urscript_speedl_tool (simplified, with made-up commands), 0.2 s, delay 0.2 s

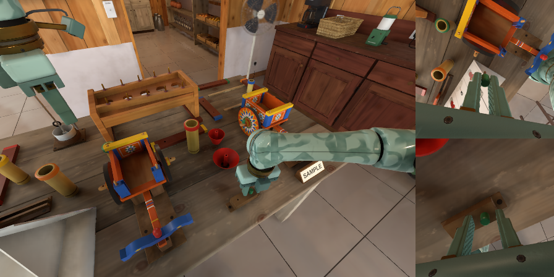R 141 501 265, 1 100 0, 97 -1 23, 34. L -275 200 264, -1 100 0, 69 1 -73, 12. Base. Head 0 45. Camera 547, 0 71 71, 100 0 0

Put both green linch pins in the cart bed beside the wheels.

right: speedl(in_tool([-0.003, -0.001, 0.000, 0.00, 0.00, 0.00]), a=5)
right: rq_move(255)
left: speedl(in_tool([0.000, 0.000, 0.000, 0.00, 0.00, 0.00]), a=5)
left: rq_move(254)
set_base([0.000, 0.000, 0.00])
set_head([0.00, 0.00])
